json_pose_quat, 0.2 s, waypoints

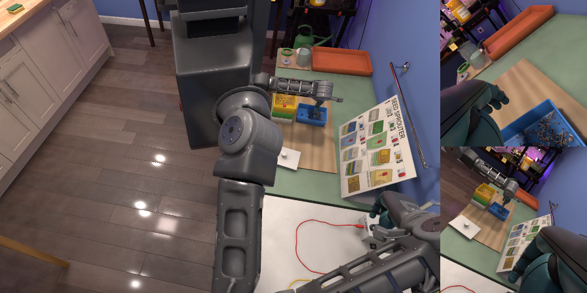R 320 -399 1197, 0 0 -100, 48 88 0, 6, tips 15 32 125, 16 62 126, 6 43 74, -10 40 66. L 558 282 855, 0 -1 -100, -43 -90 0, 96, tips 15 23 116, 21 -118 117, 4 -119 118, -13 -119 114. Base. Camera -62 -536 1775, 8 58 -81, 99 -16 -2
{"right": {"position": [0.320, -0.399, 1.197], "rotation": [0.000, 0.246, 0.969, 0.002], "gripper": 0.006, "thumb": [0.015, 0.032, 0.125], "index": [0.016, 0.062, 0.126], "middle": [0.006, 0.043, 0.074], "ring": [-0.010, 0.040, 0.066]}, "left": {"position": [0.558, 0.282, 0.855], "rotation": [0.002, 0.976, -0.218, 0.003], "gripper": 0.096, "thumb": [0.015, 0.023, 0.116], "index": [0.021, -0.118, 0.117], "middle": [0.004, -0.119, 0.118], "ring": [-0.013, -0.119, 0.114]}, "base": [0.000, 0.000, 0.000]}

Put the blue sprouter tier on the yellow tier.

{"right": {"thumb": [0.015, 0.031, 0.125], "middle": [0.006, 0.043, 0.073], "ring": [-0.010, 0.041, 0.066]}, "left": {"position": [0.558, 0.284, 0.842], "thumb": [0.015, 0.024, 0.116], "middle": [0.004, -0.118, 0.119]}}
